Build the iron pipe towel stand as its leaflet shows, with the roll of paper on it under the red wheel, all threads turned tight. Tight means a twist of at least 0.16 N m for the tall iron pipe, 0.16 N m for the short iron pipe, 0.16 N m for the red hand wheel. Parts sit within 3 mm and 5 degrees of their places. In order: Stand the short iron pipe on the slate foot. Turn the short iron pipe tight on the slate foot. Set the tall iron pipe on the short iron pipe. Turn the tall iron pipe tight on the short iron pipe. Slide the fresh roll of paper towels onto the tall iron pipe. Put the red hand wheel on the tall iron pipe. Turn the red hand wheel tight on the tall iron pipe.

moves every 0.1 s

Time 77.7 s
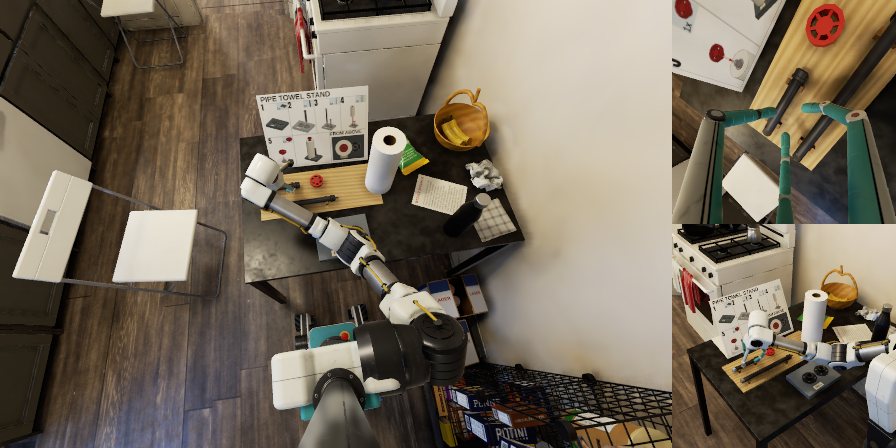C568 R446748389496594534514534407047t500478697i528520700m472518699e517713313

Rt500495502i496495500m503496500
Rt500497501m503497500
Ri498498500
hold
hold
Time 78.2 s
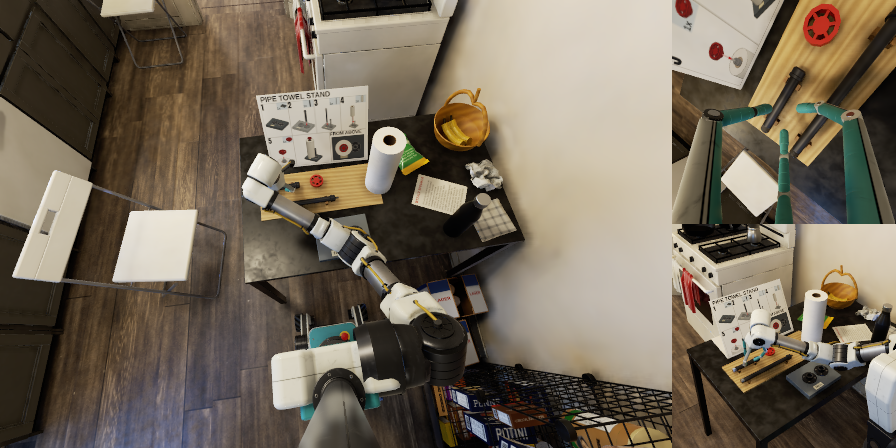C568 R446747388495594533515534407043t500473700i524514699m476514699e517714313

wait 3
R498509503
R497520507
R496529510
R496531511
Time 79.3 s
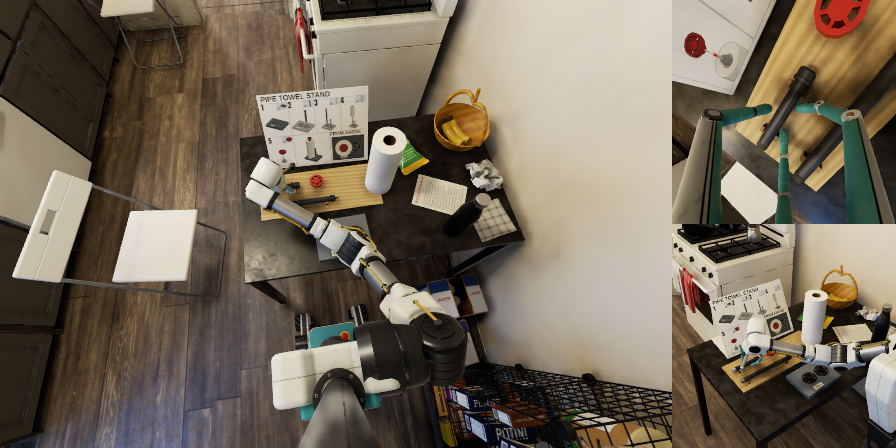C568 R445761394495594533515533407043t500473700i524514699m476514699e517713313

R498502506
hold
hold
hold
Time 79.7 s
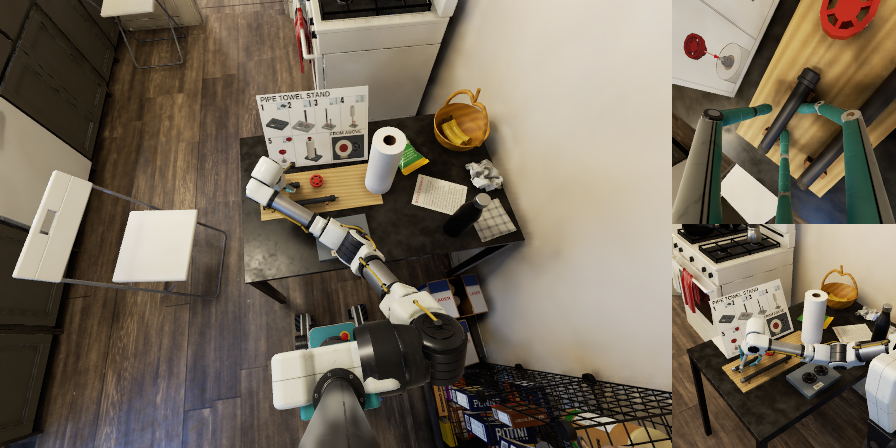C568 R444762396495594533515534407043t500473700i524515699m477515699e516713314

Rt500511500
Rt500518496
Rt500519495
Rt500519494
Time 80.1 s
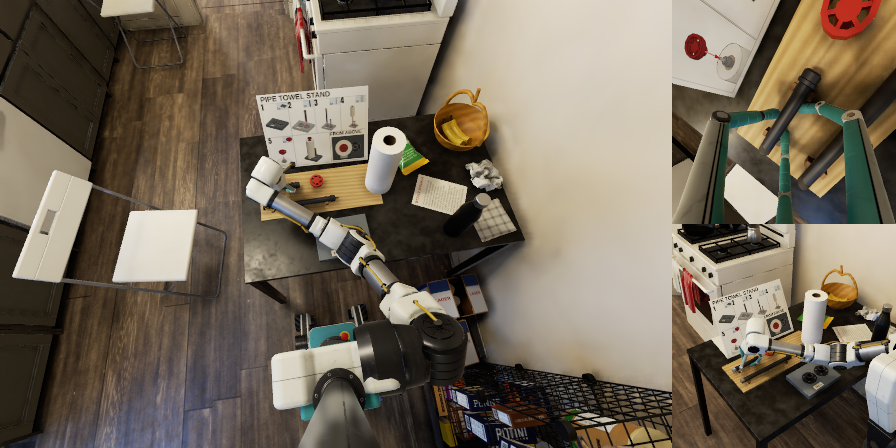C568 R444762396495594533515534407034t500487697i525516700m477516699e516713313

Rt500519493
Rt500520492m500497500
Rt500519492
R500500497i499495500m501494500
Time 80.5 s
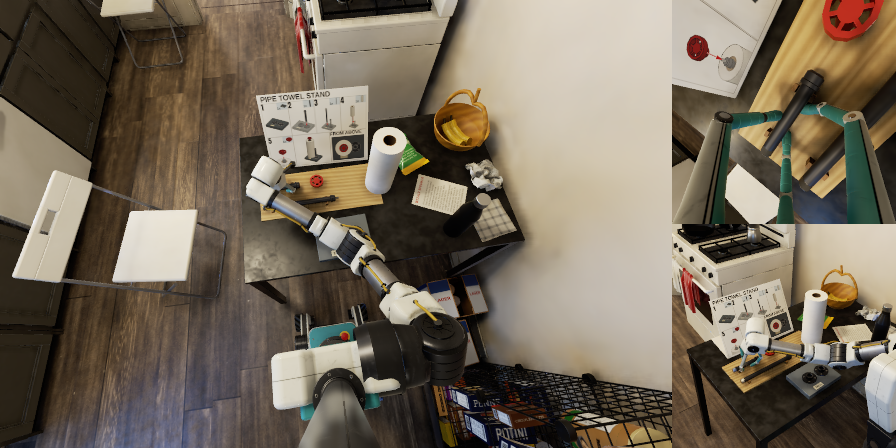C568 R444762396495594534515534407034t500492696i525519700m477519700e516712313

Ri499493499
hold
hold
R500496497
R500491497500501500500
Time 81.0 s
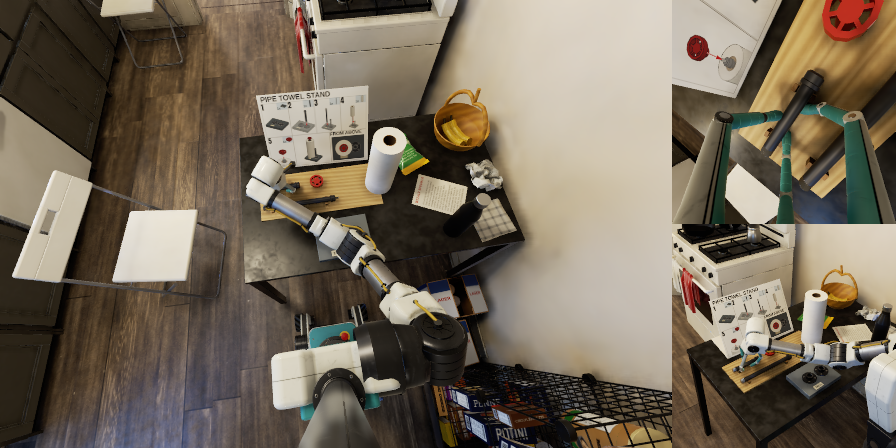C568 R444761396494594533515534407033t500492696i524519700m476519700e516712313

R500484497501506503500
R501478497502512506500
R504474496502520510500t500514494i498490499m501491499
R508471496503526514500m501490499
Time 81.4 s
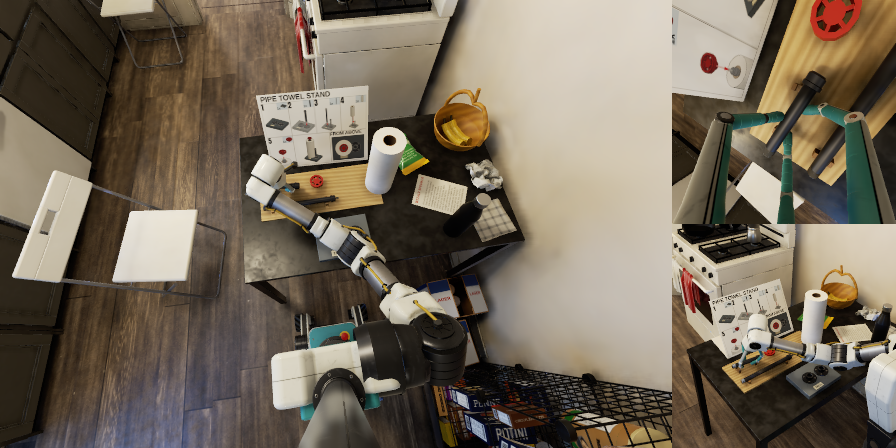C568 R445755395492593536499536407034t500494695i525521700m477521700e517714313

R511471494503531517500e501518484
R514470493503534520500e501521480
R516473491503535522500e500523476
R517474489502536523500
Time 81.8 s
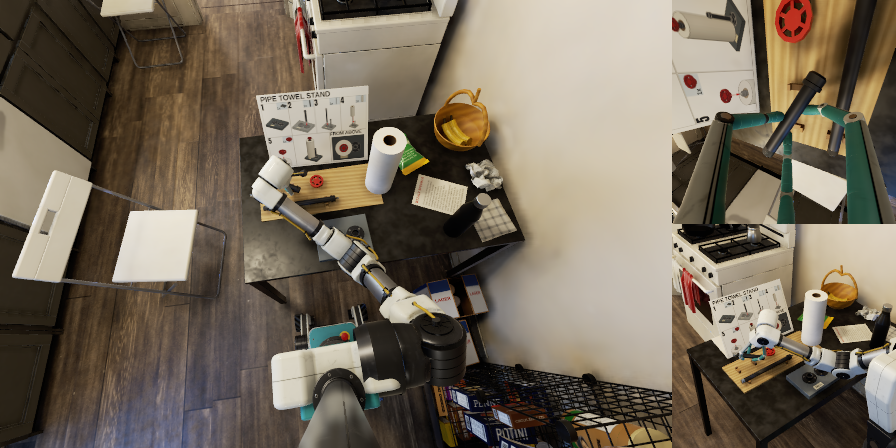C568 R449746394486589543456534417034t500494695i525521700m477521700e518720307

R517477487502535524500
R515478486501535525500e502520474
R514480485500534526500e505519476
R513480484499533527500e503518476
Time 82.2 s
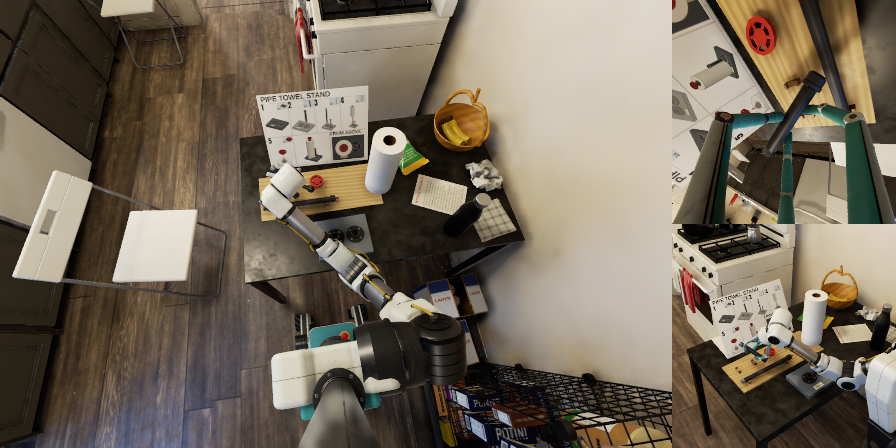C568 R454739391479584551420516442034t500494695i525521700m477521700e518728298

R511482483498532528500e506518477
R509483481497531528500e504517475
R508484481497531529500e507515477
R506485479496530530500e503515473
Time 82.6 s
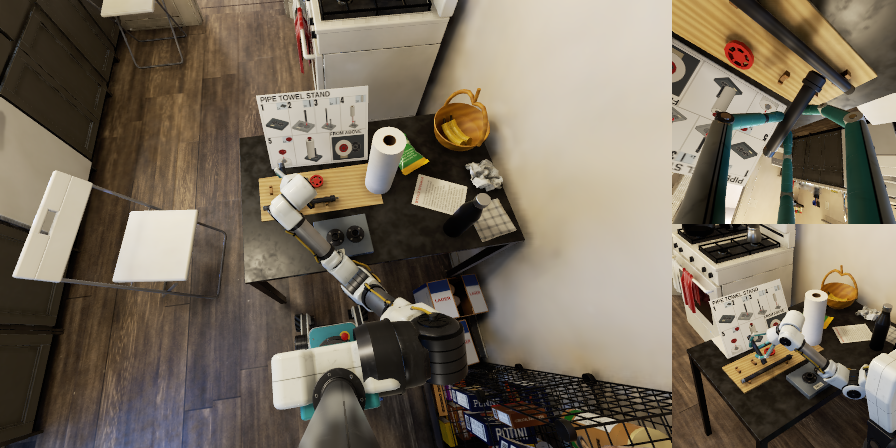C568 R457733385472577557405485473034t500494695i525521700m477521700e520734290

R505485478495530531500e506515474
R503485477494529532500e507514475
R503486477494528532500e509514475
R502487477493527533500e510514474
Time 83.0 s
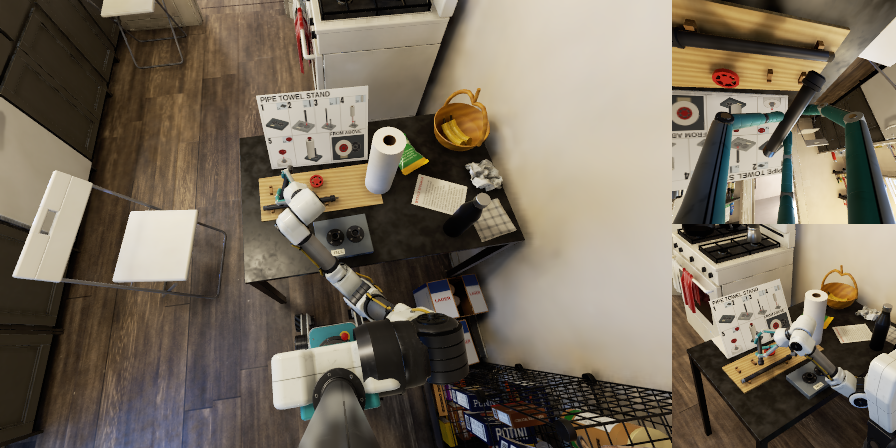C568 R458728379465569563413451506034t500494695i525521700m477521700e522739281

R502489476492526533500e505513468
R502489475492525534500e506512467
R503490474491524534500e508512466
R503490474491523535500e507512463
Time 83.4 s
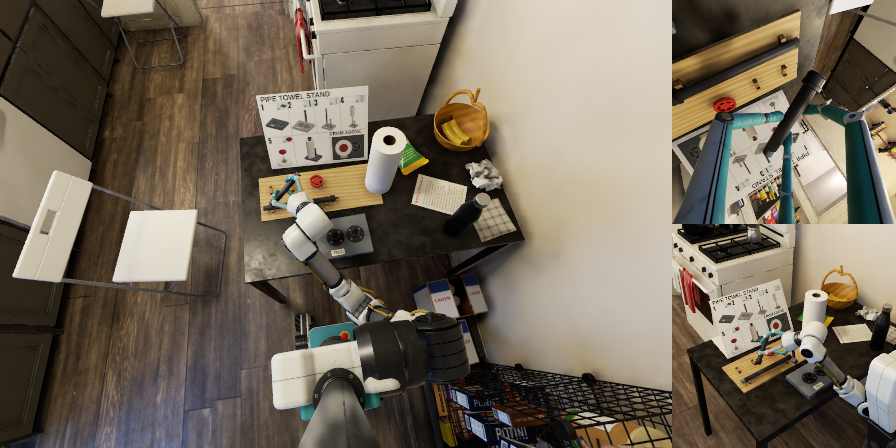C568 R458725372459561568443425533034t500494695i525520700m477521700e524743270

R505492475490523535500e508511461
R505493476490521534500e506509459
R504494482493515524500e505506470
Re502503482
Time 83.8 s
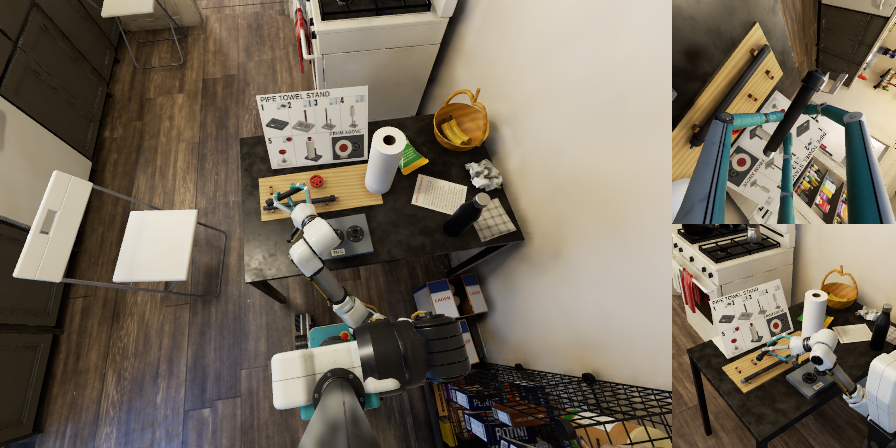C568 R459722365454553572480415549034t500494695i525520700m477521700e526746258

R501498496499503505500
hold
hold
R499498499
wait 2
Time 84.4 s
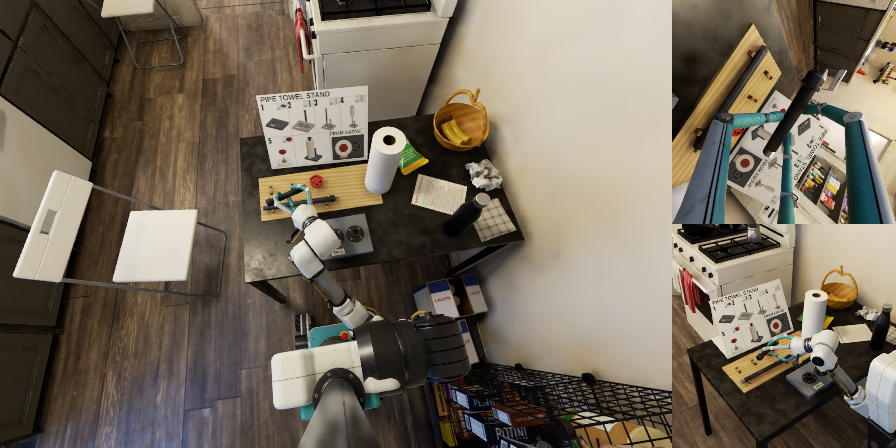C568 R460722365454552572483415550034t500494695i525520700m477521700e526746256

R498498499
hold
hold
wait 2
R504498491497506512500e506503486
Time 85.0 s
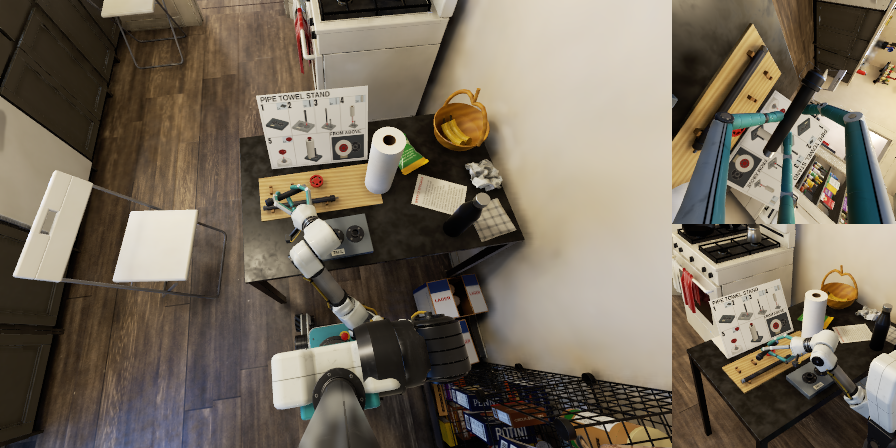C568 R459722365454552572483415550034t500494695i525520700m477521700e526746256

R508497483493512523500e511505470
R515498476490517533500e520507457
R519498474489518536500e526506452
R524500474489517538500e538506453
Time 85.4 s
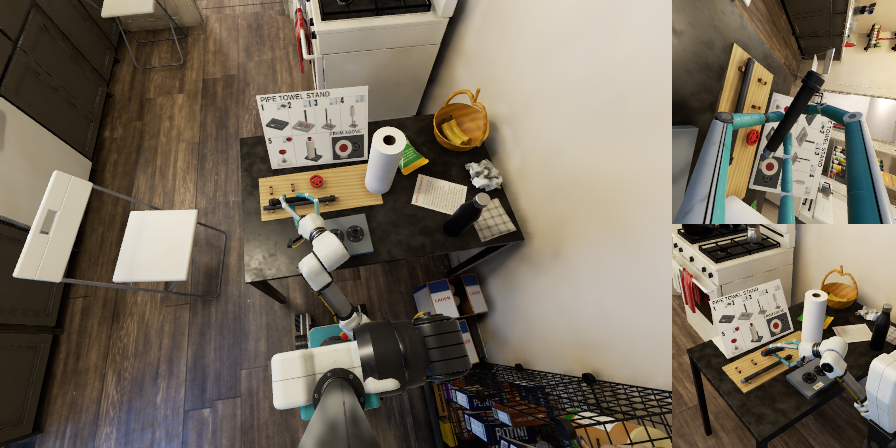C568 R464721359451543576522422559034t500494695i525520700m477521700e531748245

R529502475489516538500e549504453
R535504475489515538500e552499447
R541507477489514538500e544491435
R549510478490512538500e538483426
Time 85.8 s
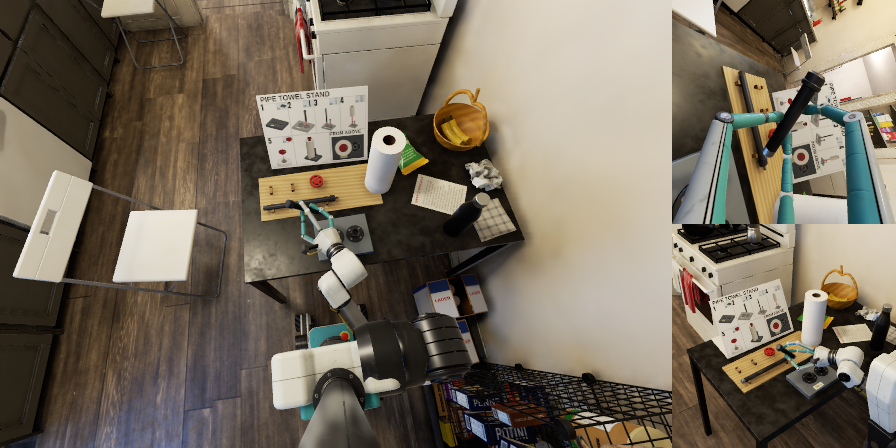C568 R475722351448531579561448560034t500494695i525520700m476521700e546748228

R556514479491511537500e538477424
R563517482493509534500
R568520484494508532500
R569521488497506528500
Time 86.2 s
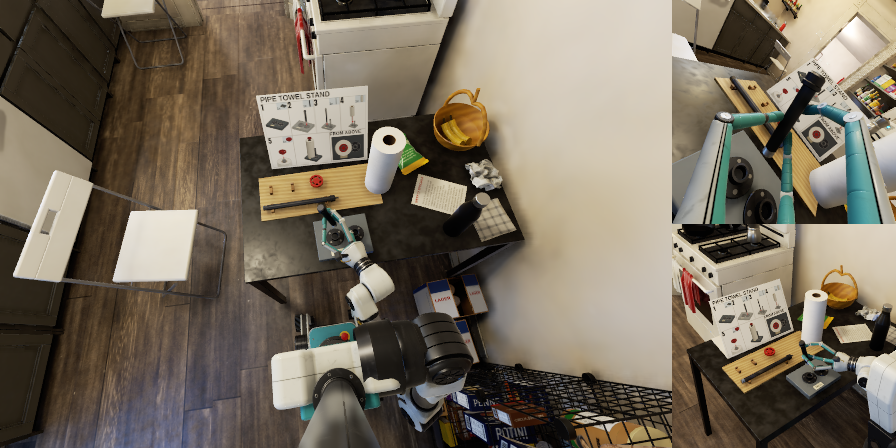C568 R496728346446517582580482557034t500494695i525520700m476521700e561740206

R567522490499504525500
R557521494501503519500
R545518496503502514500
R529514498504501509500
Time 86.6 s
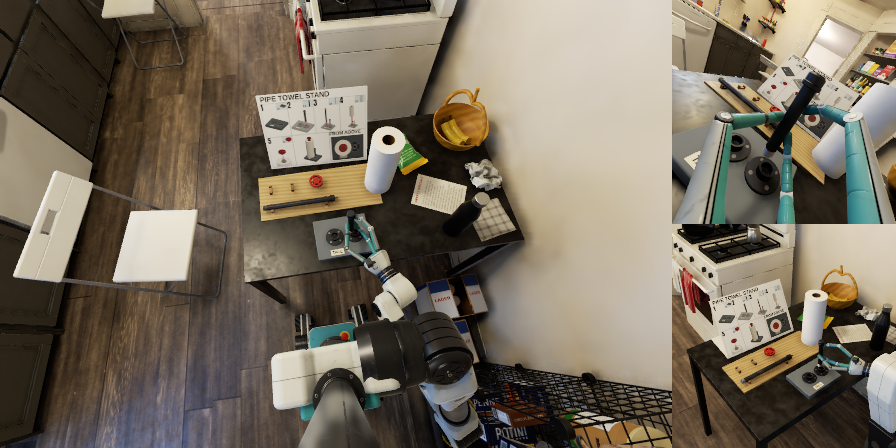C568 R513734344446505584584499554034t500494695i525520700m476521700e582730198

R517511499504500505500
hold
hold
R499500499501501500500
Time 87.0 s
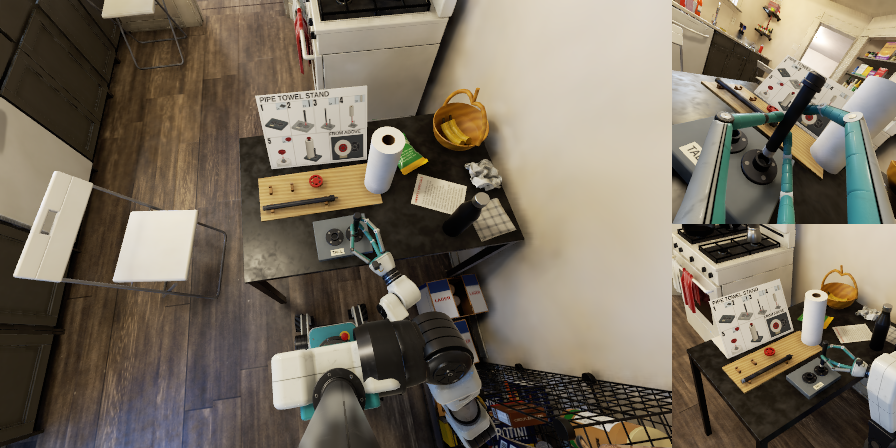C568 R516736344445501584584501555034t500494695i525520700m476521700e589727199

R499499499
hold
hold
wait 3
R499503500
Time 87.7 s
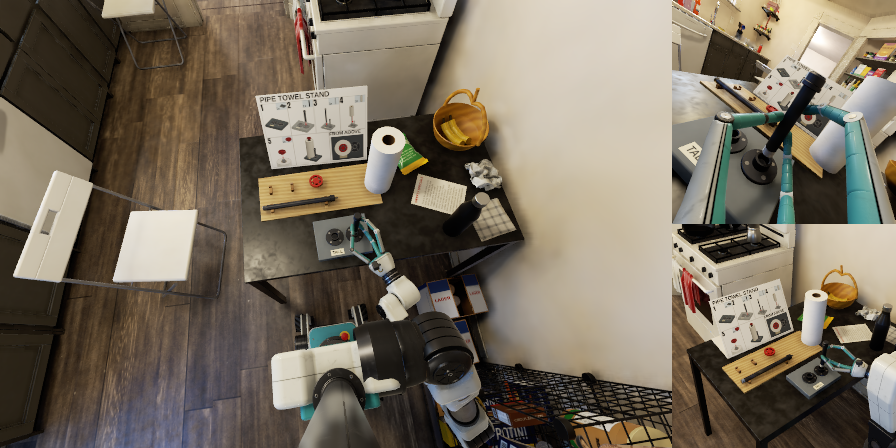C568 R517736344446500584584500554034t500494695i525520700m476521700e588727198

R499507500
R499509500
R499507500
R499505500
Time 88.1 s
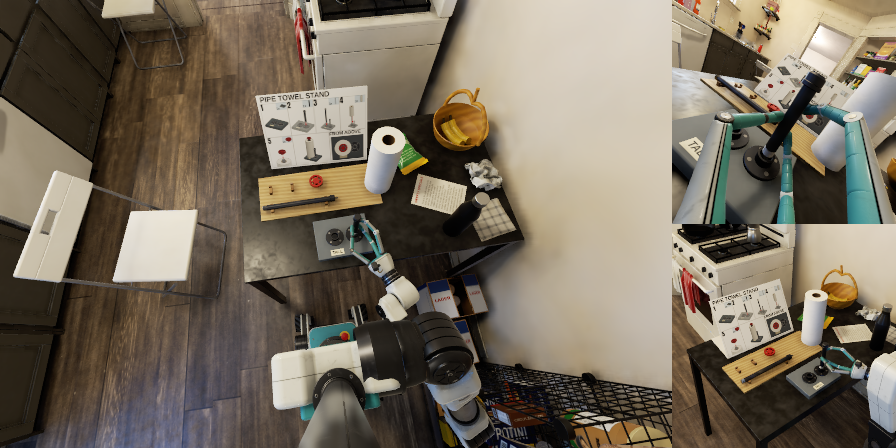C568 R516739344446500584584500554034t500494695i525520700m476521700e588727199

R499504500
hold
hold
R499500499
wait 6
R500500500t500507497i499495499m501495499
Rt500499500i499500500m500500501
